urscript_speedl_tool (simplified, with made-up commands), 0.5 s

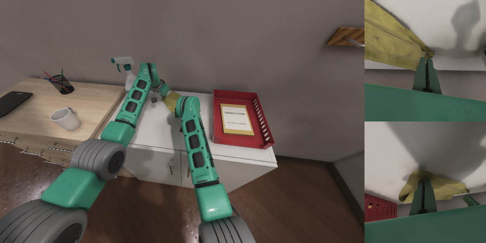R 21 526 447, -1 85 53, -100 0 -2, 2. L -111 507 596, 16 90 41, -89 -5 45, 3. Base. Head 23 52. Camera 660, 0 79 62, 100 0 0

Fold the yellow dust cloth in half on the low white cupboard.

right: speedl(in_tool([0.000, 0.000, 0.000, 0.00, 0.00, 0.00]), a=5)
right: rq_move(255)
left: speedl(in_tool([0.003, -0.017, -0.064, 0.00, 0.00, 0.00]), a=5)
left: rq_move(181)
set_base([0.000, 0.000, 0.000])
set_head([0.00, 0.00])
